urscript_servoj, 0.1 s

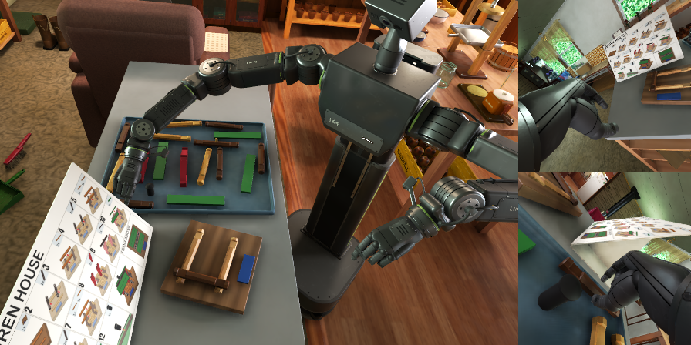R joints 64 56 -78 57 138 -30 -81, 666 -398 38, 39 6 -92, 71 62 34, 15, tips 12 20 104, 13 59 106, 6 37 62, -9 34 55, -18 33 50. L joints 130 75 -120 124 80 -43 39, 509 220 271, 19 -21 -96, -91 32 -25, 18, tips 13 -18 104, 13 -61 105, 5 -37 62, -8 -34 56, -18 -33 50. Torso joints 741. Base. Camera 960 242 861, -57 -39 -72, -64 76 11
servoj([1.1083, 0.9749, -1.3634, 1.0032, 2.4012, -0.5180, -1.4056]) # right
rq_move(206) # right
set_thumb([0.012, 0.020, 0.104]) # right
set_index([0.013, 0.059, 0.106]) # right
set_middle([0.006, 0.037, 0.062]) # right
set_ring([-0.009, 0.034, 0.055]) # right
set_little([-0.018, 0.033, 0.050]) # right
servoj([2.2668, 1.3049, -2.1003, 2.1622, 1.3963, -0.7467, 0.6824]) # left
rq_move(198) # left
set_thumb([0.013, -0.018, 0.104]) # left
set_index([0.013, -0.061, 0.105]) # left
set_middle([0.005, -0.037, 0.062]) # left
set_ring([-0.008, -0.034, 0.056]) # left
set_little([-0.018, -0.033, 0.050]) # left
set_torso([0.741])
set_base([0.000, 0.000, 0.0000])

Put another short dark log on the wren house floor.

servoj([1.0838, 0.9592, -1.3458, 0.9786, 2.4075, -0.5192, -1.4348]) # right
set_little([-0.018, 0.033, 0.049]) # right
rq_move(199) # left
set_thumb([0.013, -0.019, 0.104]) # left
set_index([0.012, -0.061, 0.105]) # left
set_base([0.000, 0.000, 0.0001])
